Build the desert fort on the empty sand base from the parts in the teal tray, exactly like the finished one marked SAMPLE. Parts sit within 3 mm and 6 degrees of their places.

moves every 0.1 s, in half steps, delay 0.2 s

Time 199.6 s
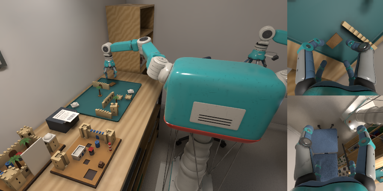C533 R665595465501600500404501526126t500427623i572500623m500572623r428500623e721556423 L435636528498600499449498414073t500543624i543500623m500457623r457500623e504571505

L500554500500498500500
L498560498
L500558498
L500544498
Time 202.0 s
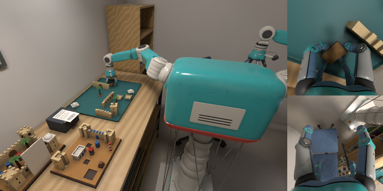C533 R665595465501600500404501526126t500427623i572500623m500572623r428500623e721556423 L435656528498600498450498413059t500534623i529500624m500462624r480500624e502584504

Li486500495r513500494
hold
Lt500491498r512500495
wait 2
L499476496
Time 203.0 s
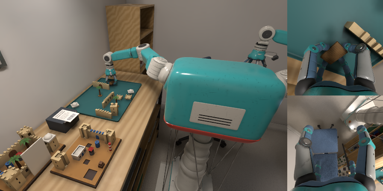C533 R665595465501600500404501526126t500427623i572500623m500572623r428500623e721556423 L435652528498600499450498413055t500533623i527500623m500464623r481500623e503581505

L495418396500496500500e513430494
L495434382500496498500
L494446376498494498500
L491456370498494498500
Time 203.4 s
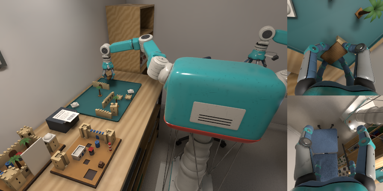C533 R665595465501600500404501526126t500427623i572500623m500572623r428500623e721556423 L434633512498600499452498412055t500533623i527500623m500464623r481500623e507566504

L491464368498494500500
L493470366498494500500t500491497m499513497
L493474366500494500500m499513497
L493480366500494498500m499513497
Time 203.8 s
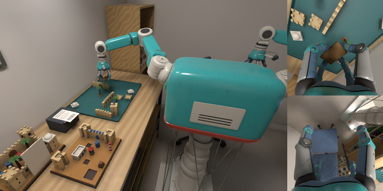C533 R665595465501600500404501526126t500427623i572500623m500572623r428500623e721556423 L434623484498600498456498410055t500533623i527500623m500464623r481500623e504557502

L492484364498494498500m499513496r511500495
L492488364498494500500m498513496
L493492366500494500500m498514496
L492496364500494500500m498514497
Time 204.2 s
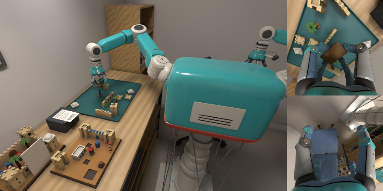C533 R665595464501600500404501526126t500427623i572500623m500572623r428500623e721556423 L433619456499600498460498408055t500533623i527500623m500464623r481500623e492552497

L492500364498494498500m498513497
L492502364498494498500m498513497
L492506364498494500500m498514497
L492512364498494500500m498514497
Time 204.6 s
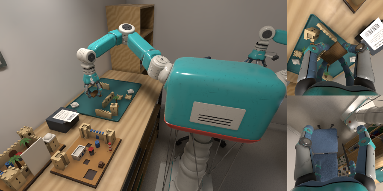C533 R665595464501600500404501526126t500427623i572500623m500572623r428500623e721556423 L432618427500600498464498407055t500533623i527500623m500464623r481500623e474550485

L493516366498494500500m498514497
L493520368500494500500m498514497
L493528368500494500500m498514497
L491538370498494500500m498514497
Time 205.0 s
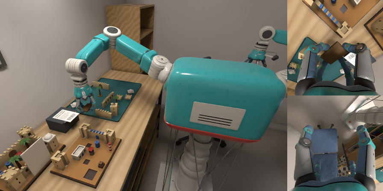C533 R665595464501600500404501526126t500427623i572500623m500572623r428500623e721556423 L431621398501600497468498405055t500533623i527500623m500464623r481500623e456552465

L492548376498494500500m498514497r511500496
L495560396m498514497
L497568418498496502500m498514497
L498560450m498514497
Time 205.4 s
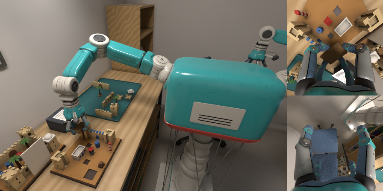C533 R665595464501600500404501526126t500427623i572500623m500572623r428500623e721556423 L430629370502600497472498404055t500533623i527500623m500464623r481500623e446557440

L499544478m497514496
L499524494m497514496
L500508500500498500500m497514497
L498498500m497513497
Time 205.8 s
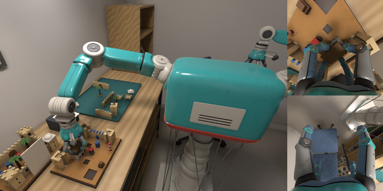C533 R665595464501600500404501526126t500427623i572500623m500572623r428500623e721556423 L430642358501600497474497404055t500533623i527500623m500464623r480500623e444562426

L498496500500500500500m497513497
L500498500m497514497
L500502502m497514497
L500506502502500502500m497513497
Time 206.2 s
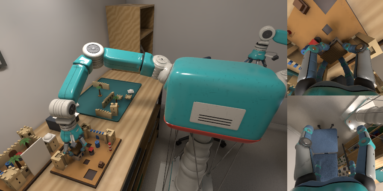C533 R665595464501600500404501526126t500427623i572500623m500572623r428500623e721556423 L430643357501600497475497403055t500533623i527500623m500464623r480500623e444563425

L500510502m497514497
L500514500m497514496
Lm497514496
L500504500m497513497
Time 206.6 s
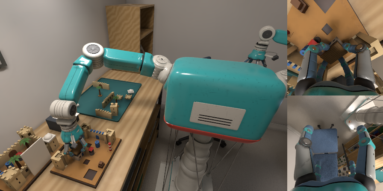C533 R665595464501600500404501526126t500427623i572500623m500572623r428500623e721556423 L430645358500600497475498403055t500533623i527500623m500464623r480500623e443563425

Lt500490497m497513497
Lm497513497
L500502500m497513497
L500494498m497513497
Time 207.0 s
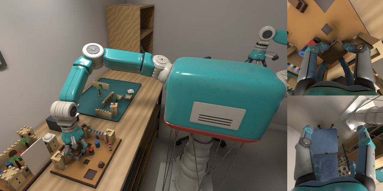C533 R665595464501600500404501526126t500427623i572500623m500572623r428500623e721556423 L430645358500600498475498403055t500533623i527500623m500464622r481500623e443563424

L500488498m497513497
L500488498m497513497r512501495
Lm497513497r512501495
Li487501496m497513497r512501495
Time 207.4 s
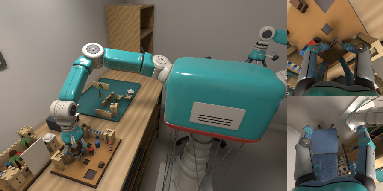C533 R665595464501600500404501526126t500427623i572500623m500572623r428500623e721556423 L430644358500600498475498403055t500533623i527500623m500464622r480500623e443563424

L500498500i487501496m497513497r512501495
Li487501496m497513497r512501495
L500500500500502500500m497513497r512501495
L500502498500504502500m497513497r512501495
L500508498m497513497r512501495
L500512500m496513497r512501495
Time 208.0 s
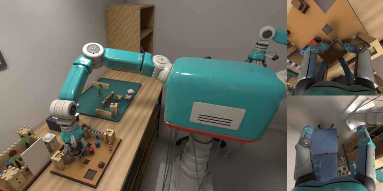C533 R665595464501600500404501526126t500427623i572500623m500572623r428500623e721556423 L430644358500600497474497403055t500533623i527500623m500464623r481500623e443563425

L500510500m496513497r512501495
Lm496513497r512501495
Lm496513497r512501495
Lm496513497r512501495
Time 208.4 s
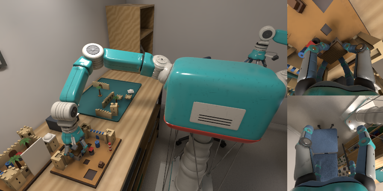C533 R665595464501600500404501526126t500427623i572500623m500572623r428500623e721556423 L430646358499600498473497404055t500533623i527500623m500464623r481500623e443563424

Lm496513497r512501495
Lm496513497r512501495
L500500500t500492498i490501497m497510498r509501496
Lt500497499i497500499m499503499r503500499
Lt500501500i501500500m500499500r499500500
Lt500502500i502500500m500498500r498500500
Lt500503500i503500500m500497500r497500500
